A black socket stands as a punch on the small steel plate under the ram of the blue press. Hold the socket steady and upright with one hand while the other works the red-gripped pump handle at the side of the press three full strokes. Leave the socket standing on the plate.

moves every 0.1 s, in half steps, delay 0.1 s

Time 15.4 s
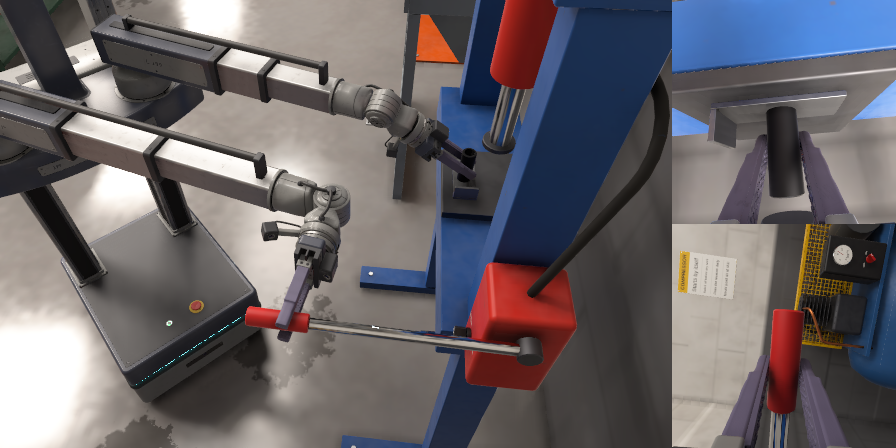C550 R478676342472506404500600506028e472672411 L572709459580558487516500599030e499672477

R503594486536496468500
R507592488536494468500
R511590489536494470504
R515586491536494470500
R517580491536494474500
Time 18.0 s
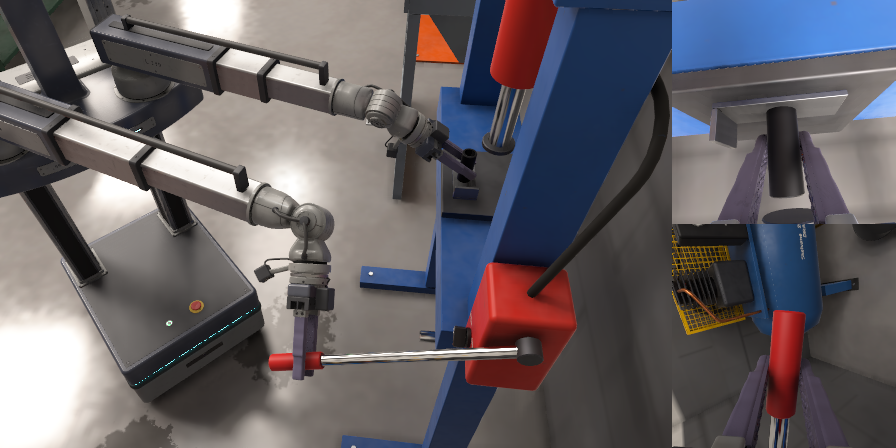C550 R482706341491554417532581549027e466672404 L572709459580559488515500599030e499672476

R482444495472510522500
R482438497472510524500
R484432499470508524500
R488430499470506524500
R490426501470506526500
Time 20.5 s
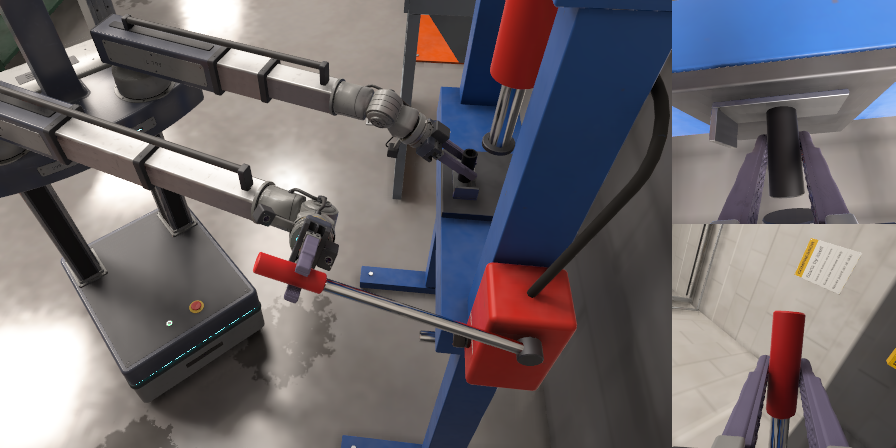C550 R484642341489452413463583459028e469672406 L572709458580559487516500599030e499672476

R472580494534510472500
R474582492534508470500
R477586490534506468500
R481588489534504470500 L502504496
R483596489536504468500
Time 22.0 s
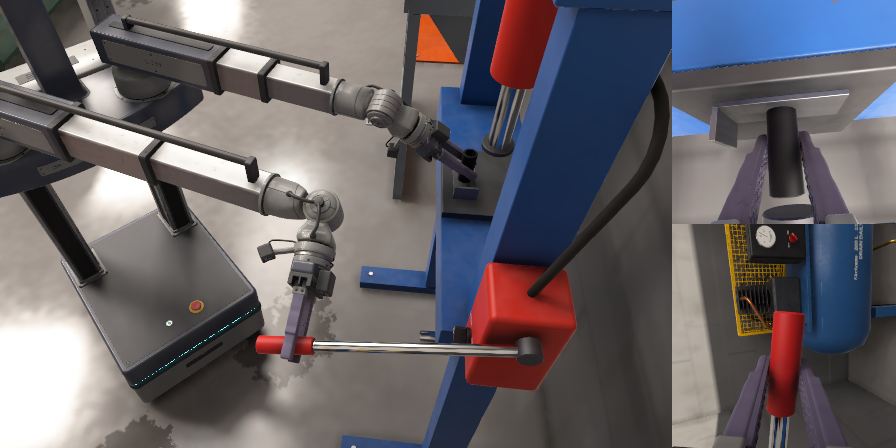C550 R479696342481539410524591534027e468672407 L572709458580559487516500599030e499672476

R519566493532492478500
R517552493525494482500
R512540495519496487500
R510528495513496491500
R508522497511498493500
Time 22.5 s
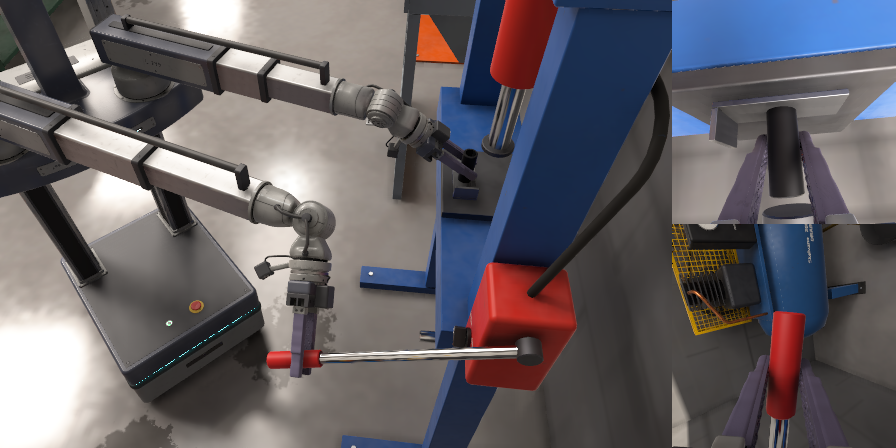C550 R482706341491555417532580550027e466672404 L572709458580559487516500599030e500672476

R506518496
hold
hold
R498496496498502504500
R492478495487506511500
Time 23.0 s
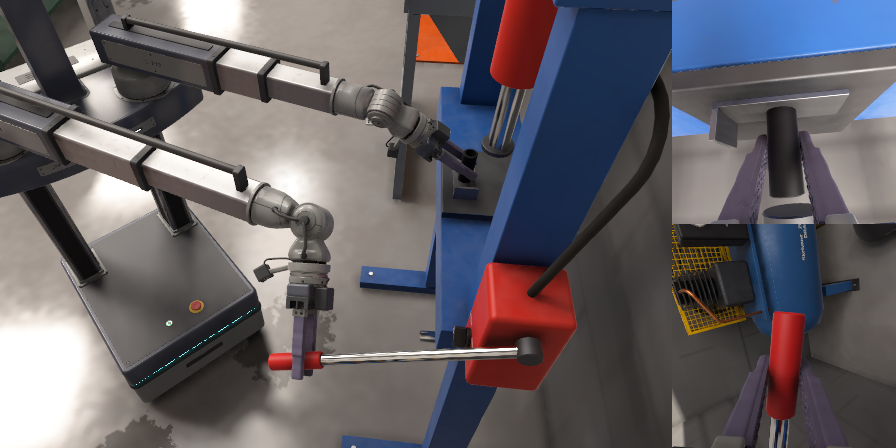C550 R482706341491555417532580550027e465672404 L572709458580559487516500599030e500672476

R486458495479508519500
R484444495472510522500
R484436497470508524500 L502506496
R486432499470508524500
R490428499470506526500 L502504496
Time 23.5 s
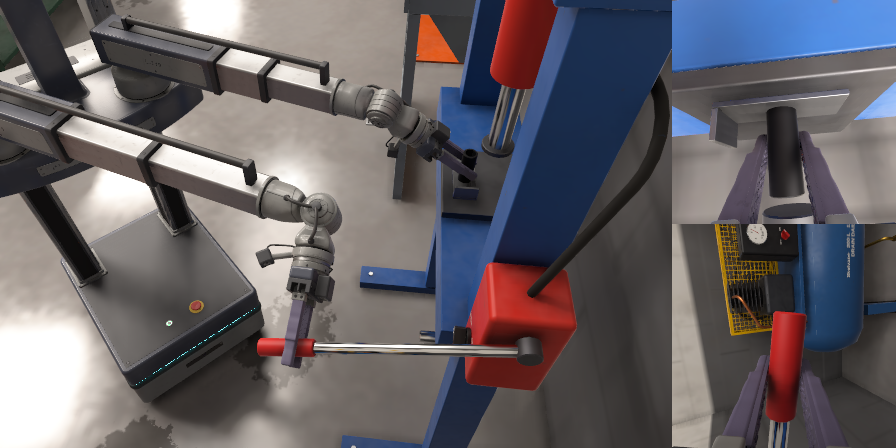C550 R478691340478531408518595527027e470672408 L572709458580559487516500599030e499672476

R492426501470506526500
R496422502468504526500
R498416504468502528500
R504414504468500528500
R506414506466498528500
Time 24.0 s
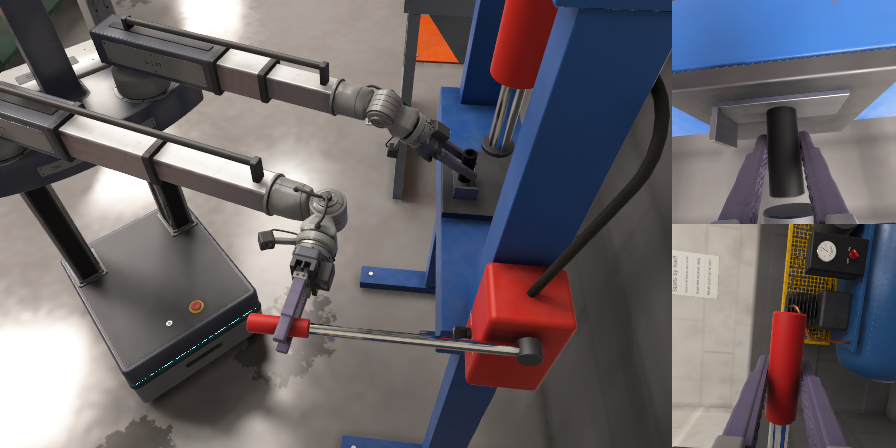C550 R477673339471501404496600502028e472672409 L572709458580559487516500599030e499672476

R512414507466496530500
R514414507466494528500
R518418505468494528500 L502502496500500502500
R522420505468492528500
R524424506468490528500
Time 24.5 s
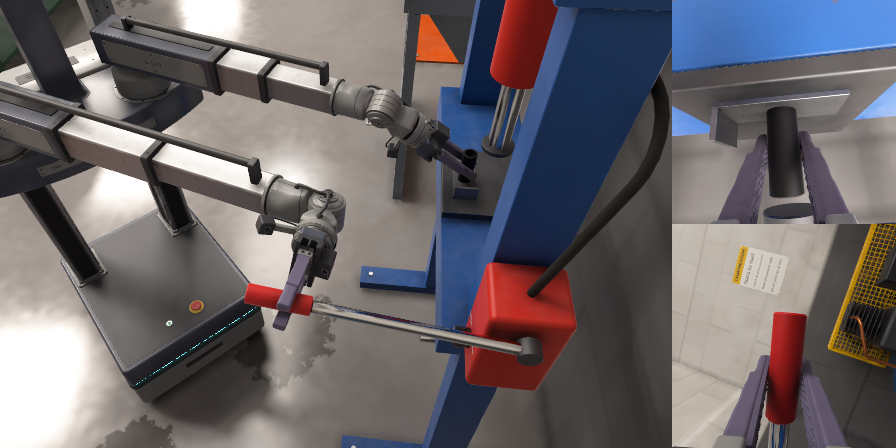C550 R480653340479469407473593475027e470672408 L572709458580559487516500599030e499672476

R526424504466488526500
R528426504466486526500 L502502498
R530432502466486526500 L500500498500500500500
R524444502473486520500 L500498498
R518462499479490515500
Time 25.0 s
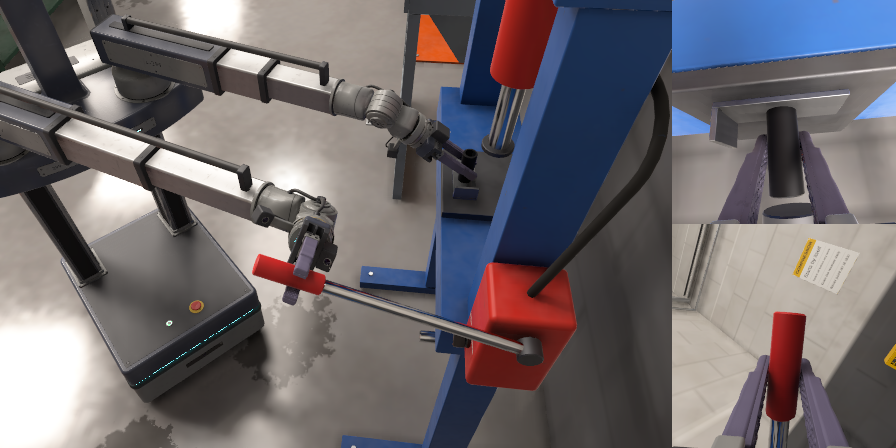C550 R486637341497444417459576450027e466672403 L572709458580558487516500599030e499672477

R504490498494496504500
R490516497509504493500 L500500498
R478540499521508483500 L500502498
R472558498530512476500
R470570496534512472500
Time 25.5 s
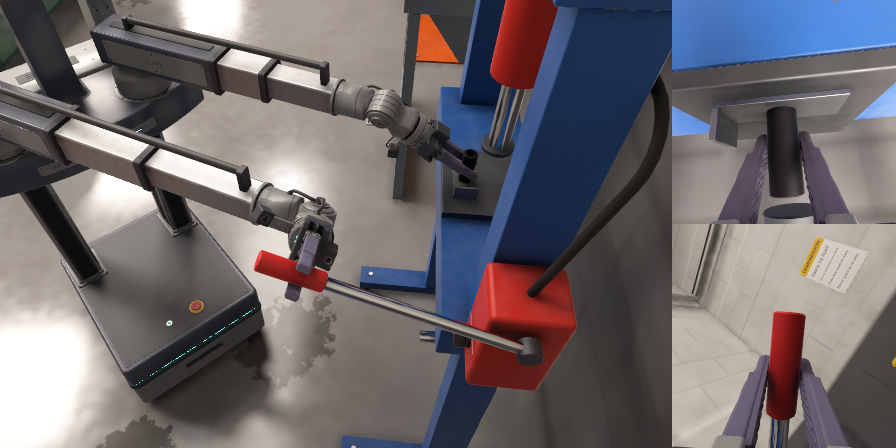C550 R485641341491450414462581456028e467672405 L572709458580558487516500599030e499672476

R470574496534512472500
R472578494534510472500 L502502498502500502500
R474582492534508470500
R479586491534506470500 L502504498
R481590489536504468500 L502504498500498502500
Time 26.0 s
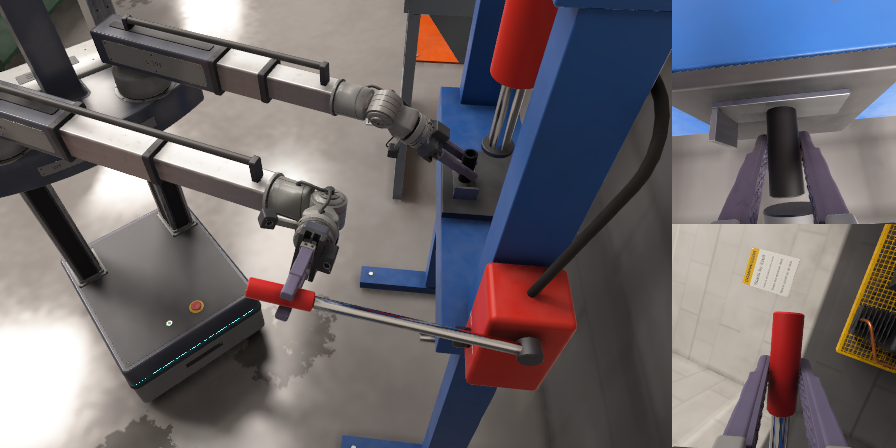C550 R479657342476475406478596481027e471672410 L572709458580558487516500599030e499672476

R483596487536504468500
R487600487538502467500
R491600485538502467504 L502504496502500502500
R495600484538500467500
R499600484538498469500
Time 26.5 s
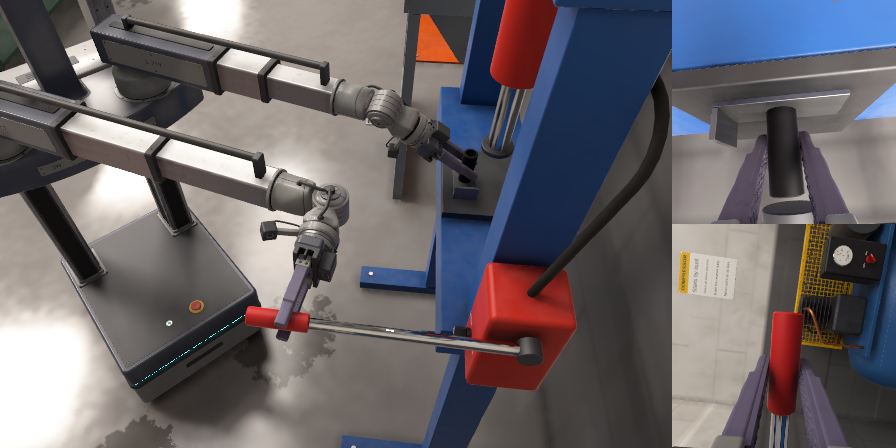C550 R477676342471506404501600506028e472672411 L572709458580559487516501599030e499672476

R505598486538496469500
R509596487536496468500
R513594489538494469500
R517588489536492470504 L502506496
R519586491538492471500
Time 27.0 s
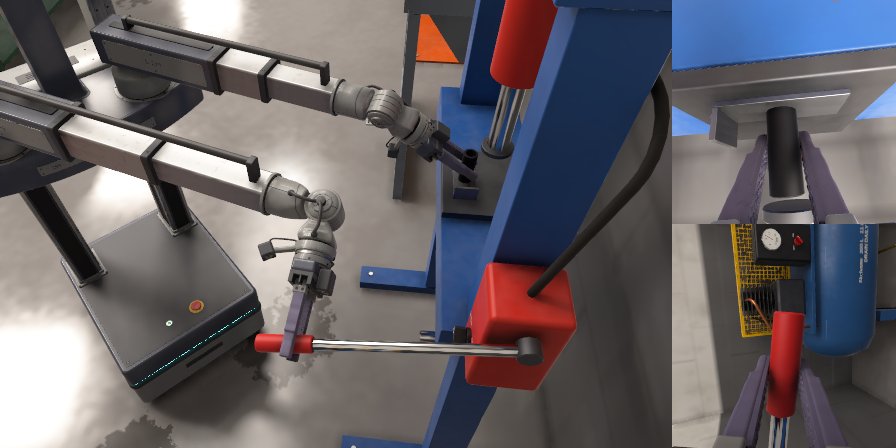C550 R479695342480536409522592532027e469672408 L572709458580559487515500599030e500672476

R521578491536492474500
R520568493532492476500
R517552493525494482500
R514538495519496487500
R510528495513496491504
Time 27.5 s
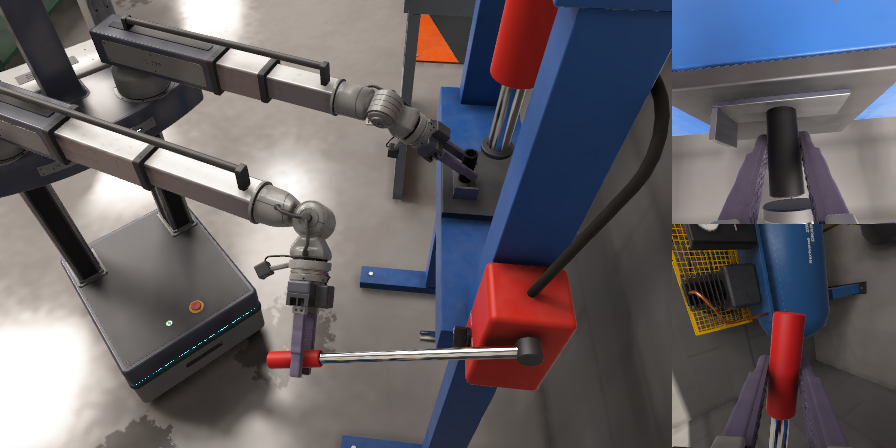C550 R482706341491555417532580550027e466672404 L572709458580559487515500599030e500672476

R508522495511496493500
hold
hold
hold
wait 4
R498496496498504504500
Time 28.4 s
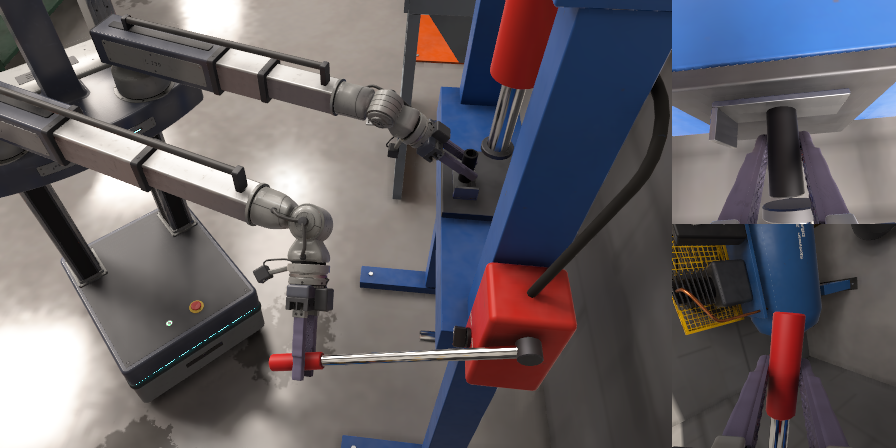C550 R483708341493557418533579552027e465672403 L572709458580559487515500599030e500672476

R492478495487506511500
R486460495479508517500 L502504496
R484448495475510520500
R486440497472510522500
R486434497472508524500 L500504496
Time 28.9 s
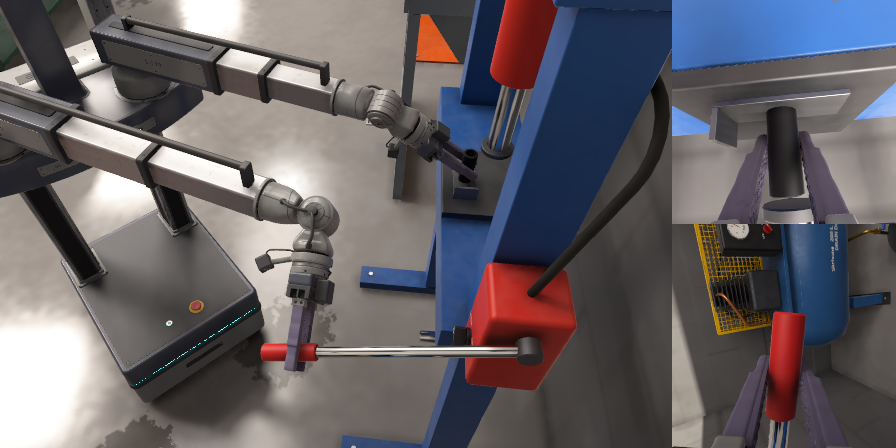C550 R479696340481538410523591534027e469672407 L572709458580559487515500599030e500672476

R490432499472506524500
R492430501472506524500
R494426502470504526504
R498422504470502526500
R502418506468500526500
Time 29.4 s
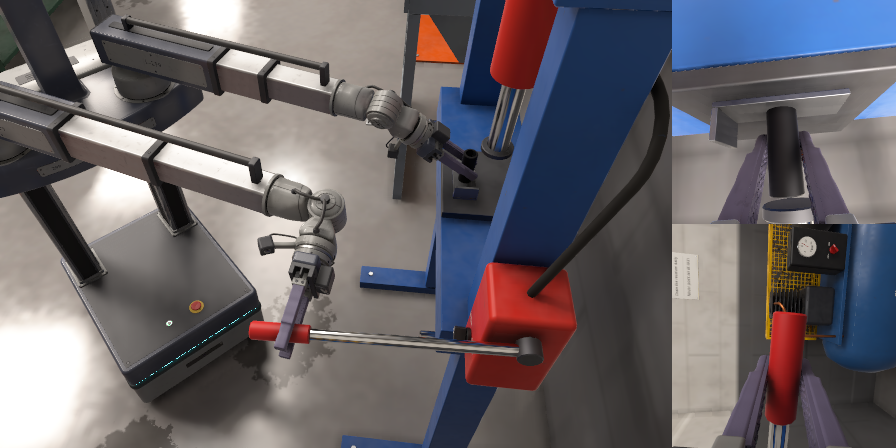C550 R477678339472510404502600510027e471672409 L572709458580559488515500599030e499672476

R506418506468500526500
R510416507468498528500
R512418507468496528500
R516418507468494528500 L500502498
R520420507468492528500
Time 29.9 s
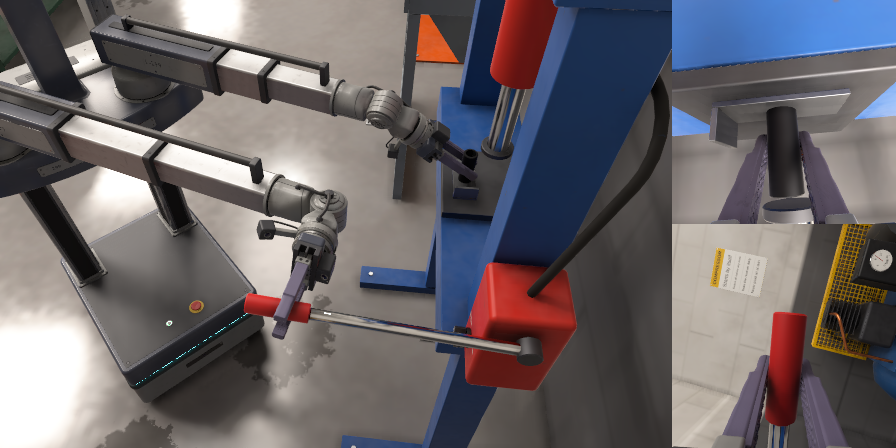C550 R478659339475479405480597484027e471672409 L572709458580558488515500599030e499672476

R522424505468490526500
R524426504470490526500
R526428504468488526500
R528430504468488526500
R526440502470488522500 L498500498500500500500
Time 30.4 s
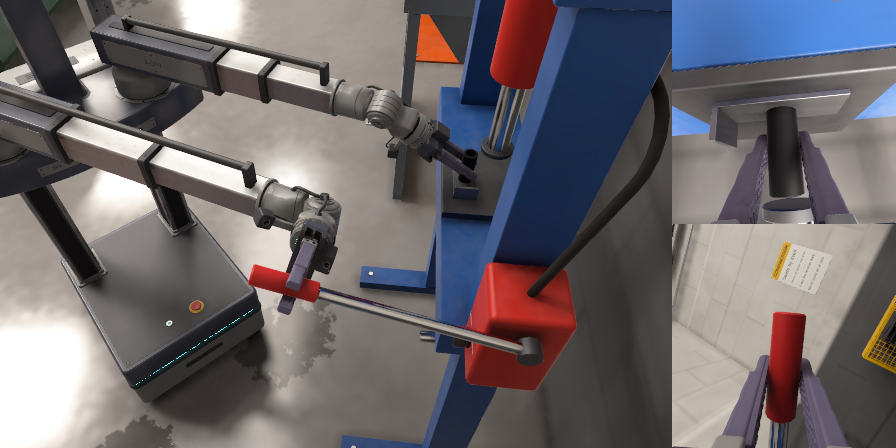C550 R484642340490452413463583459027e467672405 L572709458580558487515500599030e499672476

R522452501475488518504 L498498500
R516466501483490513500
R510476501487492509540 L498496500500500500518
R506486498494496504540
R500490498496498502539
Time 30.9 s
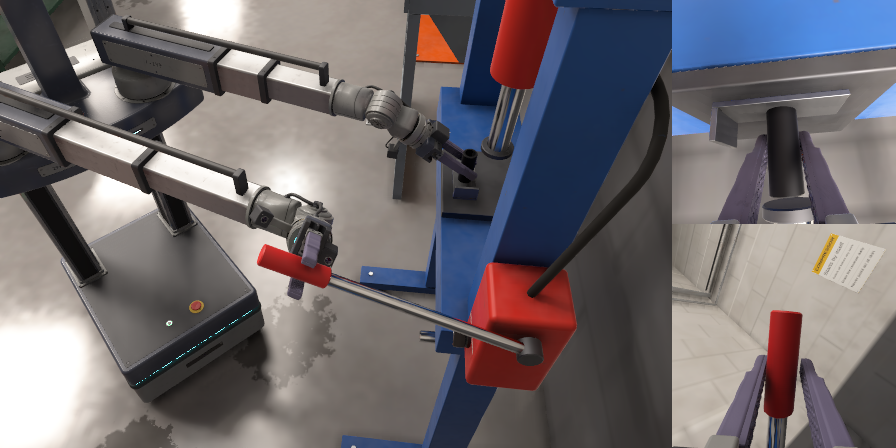C550 R488635340501440420458573446043e465672402 L572709458581558487515501599030e499672477

R500492500
hold
hold
hold
hold
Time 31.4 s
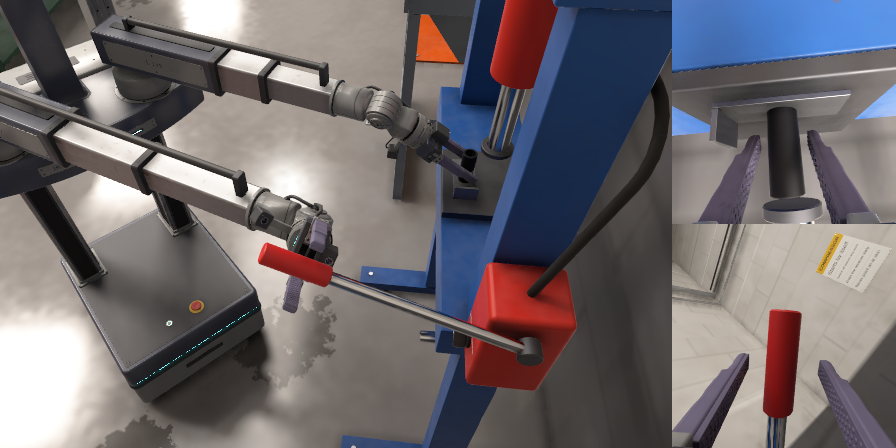C550 R488635340501439421458572445072e464672401 L572709458580558487515501599048e499672477

hold
hold
L498496500
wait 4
R497502508504502500500 L486496501
R497508516508502499500 L474496504
R496516528512504499500 L455494507500500498500
R496524536514508497500 L441492510
R500532554518510497500 L423494519
R503536568520510497500 L410492528500500498500
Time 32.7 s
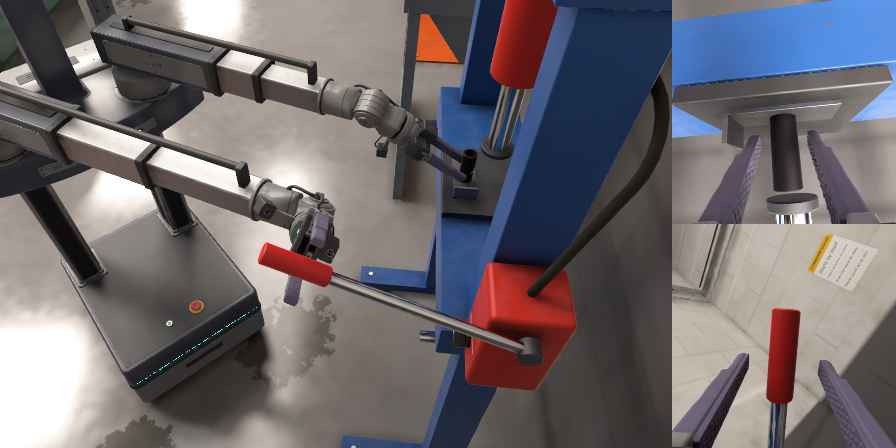C550 R488639346497446416457577453072e467672411 L563708460581557487515500599048e487672479

R505534578520508497500 L403490539500500496500
R505532578518508497500 L405488544498500496500
R507526569514508497500 L417490540498500496500
R508520559510506499500 L432492533
R507514545508504499500 L448494527500500498500
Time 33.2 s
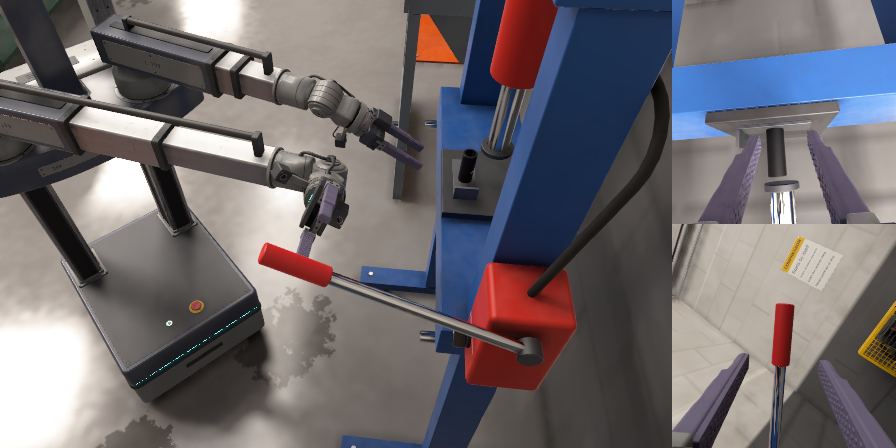C550 R490647365490460409455583468072e472672431 L540707469583555487515501599048e464672489

R502508532 L463494519500500498500
R501504518502502498500 L479494511
hold
hold
hold
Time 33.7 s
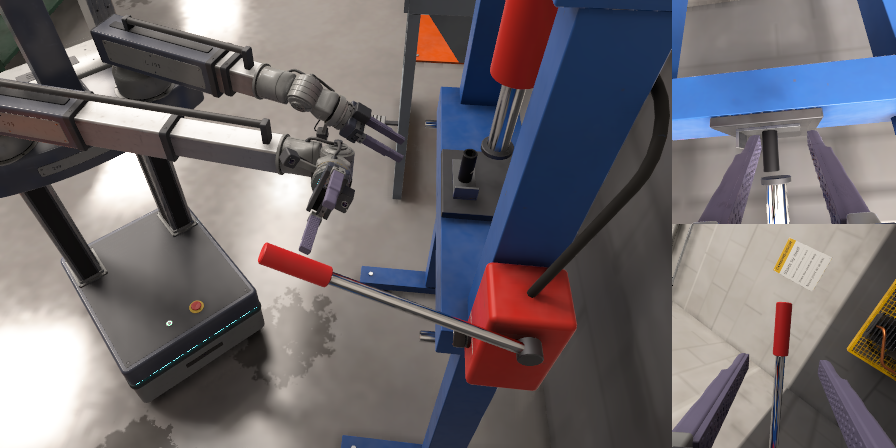C550 R491649371488463408455585471072e473672435 L534706473583554487516500599048e459672492

L498498500
hold
hold
hold
hold
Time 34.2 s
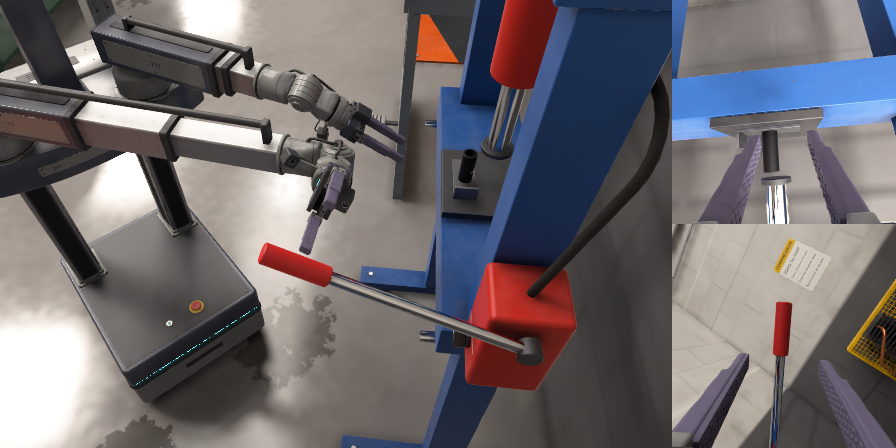C550 R491649371488462408455585471072e473672435 L534706473583554487515500599048e459672492

hold
hold
hold
hold
hold
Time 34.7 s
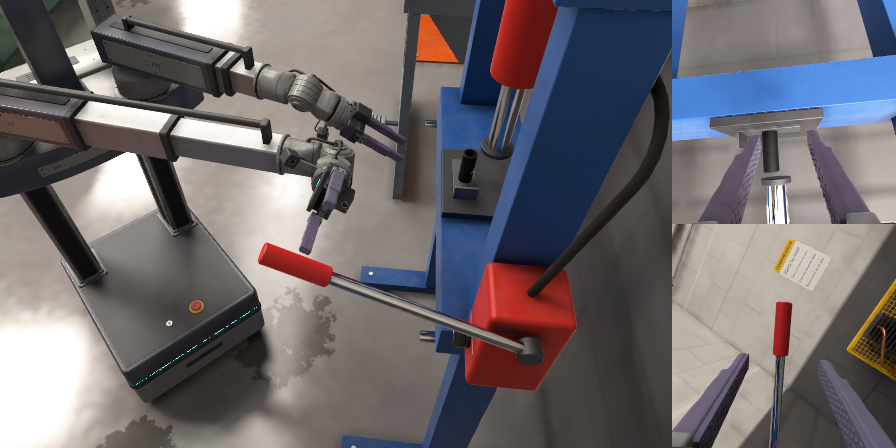C550 R491649371488462408455585471072e473672435 L534706473583554487515500599048e459672492

done
